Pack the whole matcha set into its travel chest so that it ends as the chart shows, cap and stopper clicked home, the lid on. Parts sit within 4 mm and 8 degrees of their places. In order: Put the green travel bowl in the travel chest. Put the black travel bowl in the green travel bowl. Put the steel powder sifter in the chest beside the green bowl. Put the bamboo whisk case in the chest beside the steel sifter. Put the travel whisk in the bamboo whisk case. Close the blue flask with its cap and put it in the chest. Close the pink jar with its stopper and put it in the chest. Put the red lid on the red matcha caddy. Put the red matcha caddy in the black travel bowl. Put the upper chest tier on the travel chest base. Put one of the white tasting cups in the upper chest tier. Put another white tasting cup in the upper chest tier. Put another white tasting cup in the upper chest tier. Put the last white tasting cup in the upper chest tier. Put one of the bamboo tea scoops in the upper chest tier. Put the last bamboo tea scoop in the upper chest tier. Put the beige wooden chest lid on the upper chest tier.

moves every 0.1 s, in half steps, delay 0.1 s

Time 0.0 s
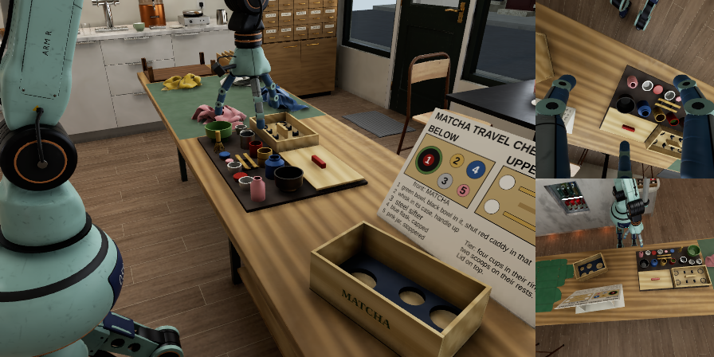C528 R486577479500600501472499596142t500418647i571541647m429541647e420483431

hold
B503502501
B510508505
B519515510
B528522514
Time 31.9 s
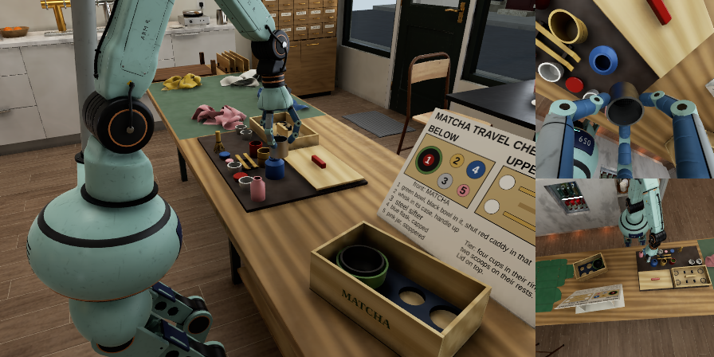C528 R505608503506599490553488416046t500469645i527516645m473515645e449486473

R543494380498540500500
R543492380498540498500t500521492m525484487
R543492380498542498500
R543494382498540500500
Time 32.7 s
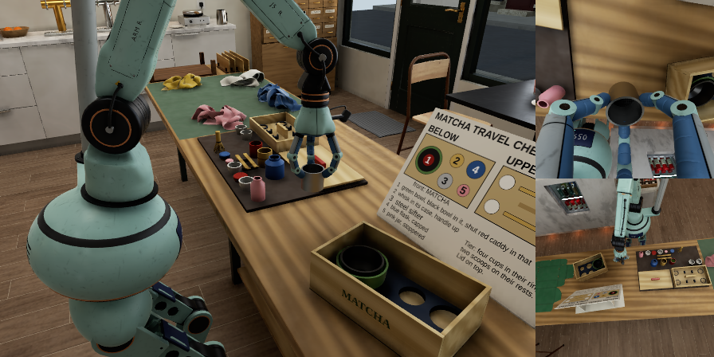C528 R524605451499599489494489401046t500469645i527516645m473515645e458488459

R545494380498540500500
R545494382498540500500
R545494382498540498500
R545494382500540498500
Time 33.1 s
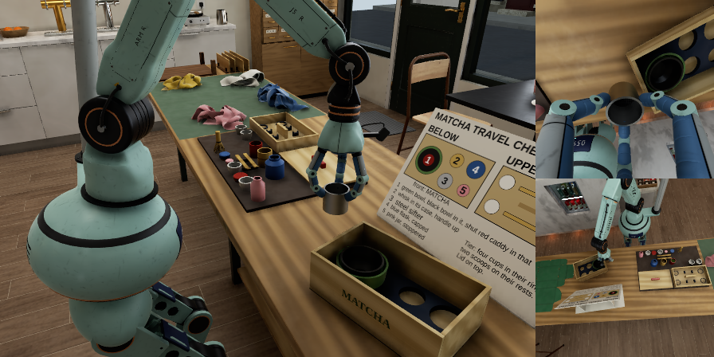C528 R534604424495599490465489407046t500469645i527516645m473515645e467493450

R545494380500540500500
R545498380498540500500
R545500380498540498500
R543508382498538498500
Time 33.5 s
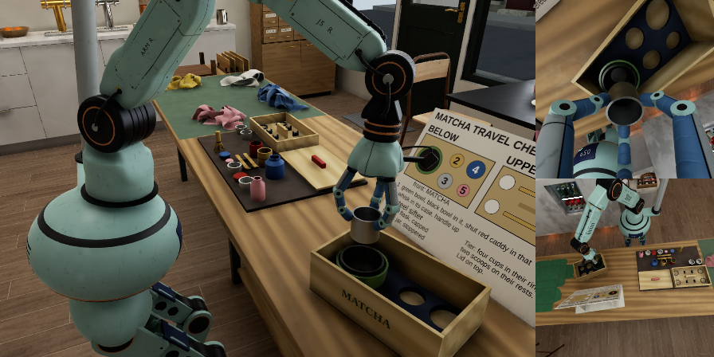C528 R543603398492599493438490422046t500469645i527516645m473515645e477503436

R539522391498536498500
R525548426498524500500
R514572465498512500500
R506584491i476485489
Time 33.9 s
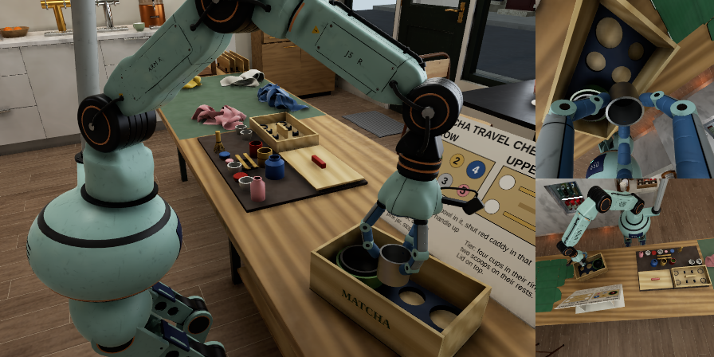C528 R550615381490599494424489436046t500469645i527516645m473515645e486516425

R502584500
R500568502
R498552502
R500526500500500498500
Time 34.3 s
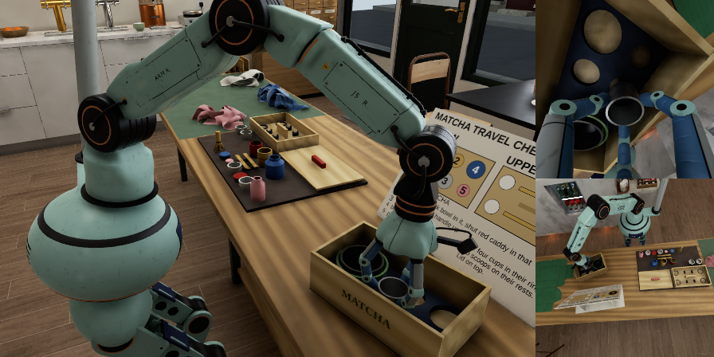C528 R549629381491599494424489436046t500469645i527516645m473515645e490522423

R500508500
Ri477485489m524485488
hold
R500500500
R500508500
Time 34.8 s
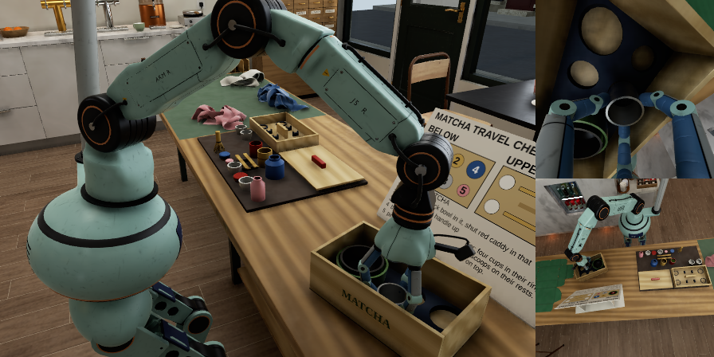C528 R550629381491599494424489436046t500469645i527515645m473515645e490522423

R500516500
R500518500
R500518500
hold
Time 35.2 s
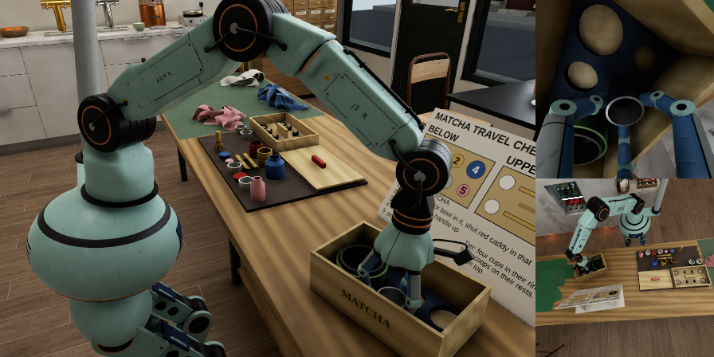C528 R550633381491599494424489436046t500469645i527515645m473515645e491524423

hold
R500500500
hold
Rt500516495i482489493m519489492
Rt500505498i494496498m507496498
Rt500499500i501500500m499500500
Rt500497500i502501500m497501500
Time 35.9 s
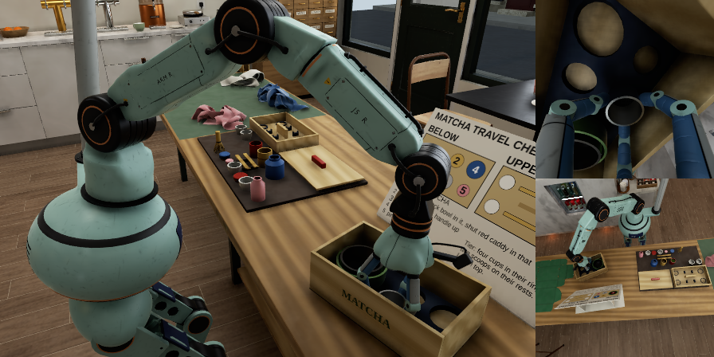C528 R550633381491599494424489436050t500467646i528516646m471516646e491524423

Rt500497500i503502500m497502500
hold
hold
Rt500498500i502501500m498501500
R500496500t500498501i502501501m498502501
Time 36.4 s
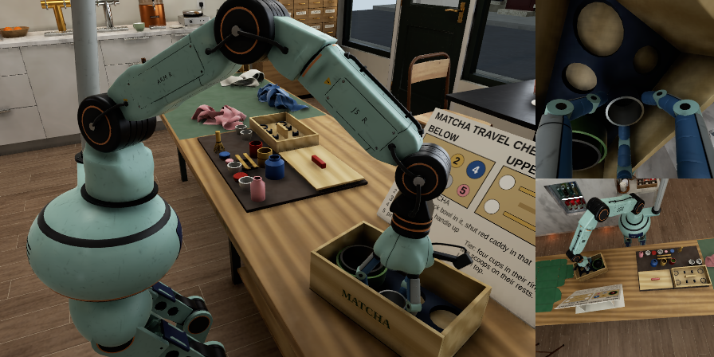C528 R550633381491599494424489436056t500464646i531518646m469517646e491524423

R500474500i502501501
R500450500
R500444500t500499500
R500448500
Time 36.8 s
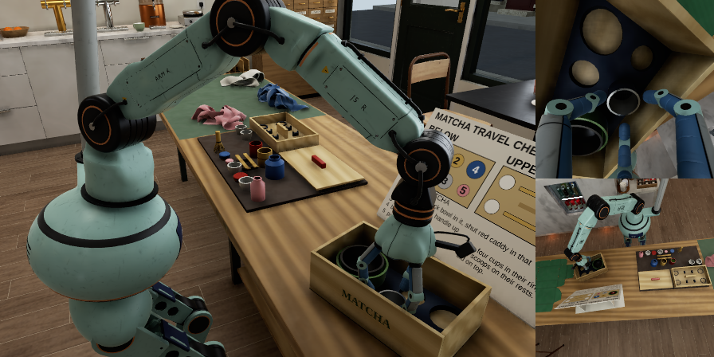C528 R550624381492599493424489436060t500462647i533519647m467519647e489520424

R500470500
hold
hold
R499476504t500494500i506503500m495503500
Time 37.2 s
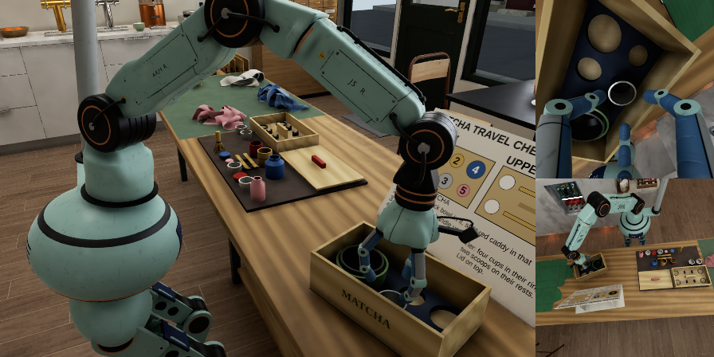C528 R549620381491599494424489436060t500461647i533519647m467519647e488518424

R494454513500496500500
R483452550500486500500i505503500m495503500
R470466589500476500500
R462480613500470500500
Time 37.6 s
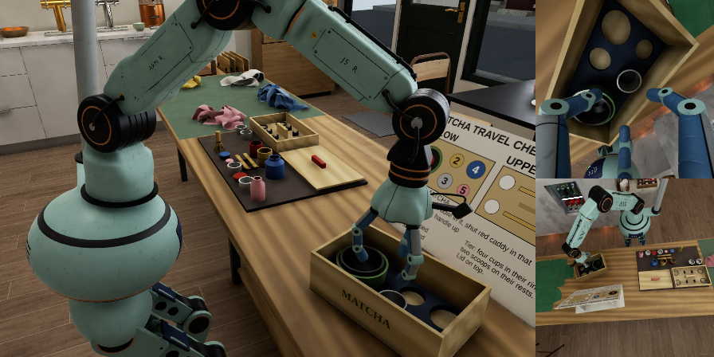C528 R546612392493599492431489429072t500456647i538522647m462522647e482508432

R457492622500466502500
R456500624502466502500
R457504622502466500500
R456504624502466500500
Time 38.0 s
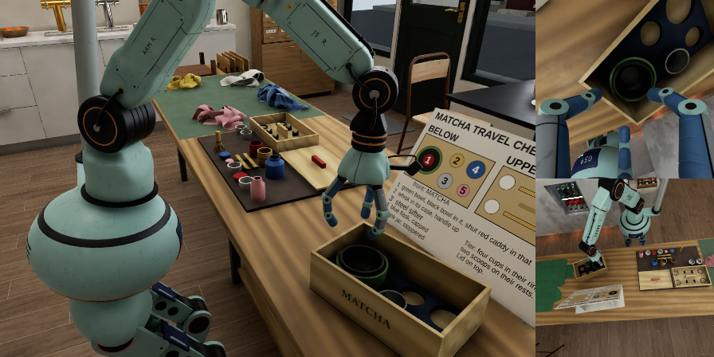C528 R536611419495599490452489413072t500456647i538522647m461522647e473497447

R456504624500468502500
R456504626500466502500
R459504621502466502500
R458504624502466502500
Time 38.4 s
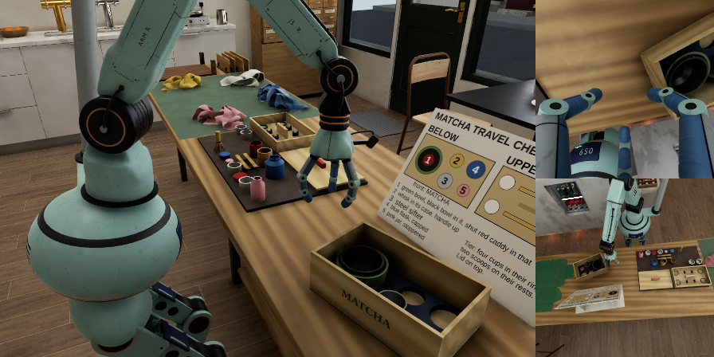C528 R526612446497599489476489404073t500456647i538522647m461522647e464491458

R458504624502466502500
R460504623502468500500
R458504624502468500500
R458504624502466502500
